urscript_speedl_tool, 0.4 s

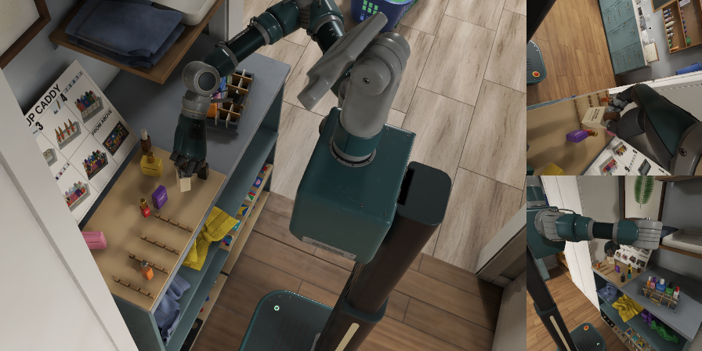R -123 1102 724, -39 91 -9, 22 0 -97, 13, tips 15 33 124, 24 60 125, 6 61 125, -10 43 56, -22 42 51. Base. Camera 1321, 5 84 54, 100 -6 0

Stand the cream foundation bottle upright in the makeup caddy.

speedl(in_tool([0.159, -0.159, -0.071, 0.11, 0.02, 0.25]), a=5)
rq_move(255)
set_thumb([0.000, 0.000, 0.000])
set_index([0.000, 0.000, 0.000])
set_middle([0.000, 0.000, 0.000])
set_ring([0.000, 0.000, 0.000])
set_little([0.000, 0.000, 0.000])
set_base([0.000, 0.000, 0.000])
